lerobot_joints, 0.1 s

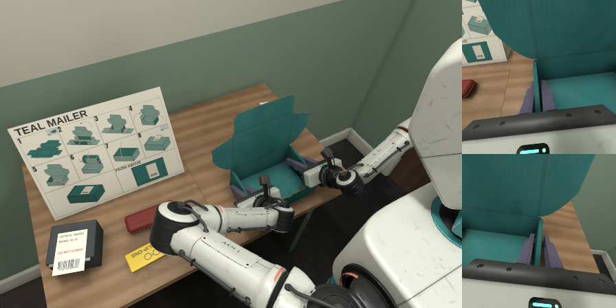R joints 78 28 -121 115 5 -80 115, 522 -98 37, 83 3 -55, 3 -100 -1, 24. L joints 80 31 -123 118 8 -80 119, 509 132 29, 81 3 -59, 4 -100 1, 12. Torso joints 364. Base. Camera 44 429 890, 54 -31 -78, -45 -89 4
{"right_j1.pos": 78.3, "right_j2.pos": 27.6, "right_j3.pos": -120.6, "right_j4.pos": 115.5, "right_j5.pos": 5.4, "right_j6.pos": -79.7, "right_j7.pos": 115.4, "right_grip.pos": 19, "left_j1.pos": 80.1, "left_j2.pos": 30.9, "left_j3.pos": -123.3, "left_j4.pos": 118.3, "left_j5.pos": 7.7, "left_j6.pos": -80.4, "left_j7.pos": 118.8, "left_grip.pos": 10, "t1.pos": 364.3, "forward.pos": 0.0, "left.pos": 0.0, "turn_left.pos": 0.0}

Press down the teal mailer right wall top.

{"right_j1.pos": 78.3, "right_j2.pos": 27.5, "right_j3.pos": -120.5, "right_j4.pos": 115.2, "right_j5.pos": 5.6, "right_j6.pos": -79.5, "right_j7.pos": 115.4, "right_grip.pos": 19, "left_j1.pos": 77.9, "left_j2.pos": 29.6, "left_j3.pos": -124.5, "left_j4.pos": 116.3, "left_j5.pos": 3.3, "left_j6.pos": -83.2, "left_j7.pos": 120.6, "left_grip.pos": 6, "t1.pos": 363.5, "forward.pos": 0.1, "left.pos": 0.1, "turn_left.pos": 0.0}
